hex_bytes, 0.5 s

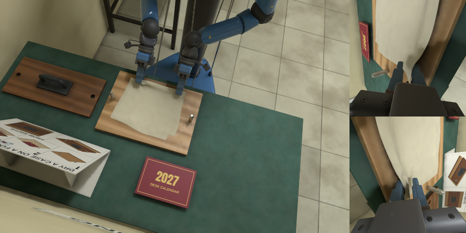R -79 961 589, -19 70 -69, -19 -72 -67, 22. L 99 960 538, -19 69 -69, 19 72 67, 22. Base. Camera 1006, 7 92 40, 100 -8 0

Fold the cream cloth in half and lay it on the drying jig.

7A08025F68B98077FDA707D87B964D7587FA806999800800800
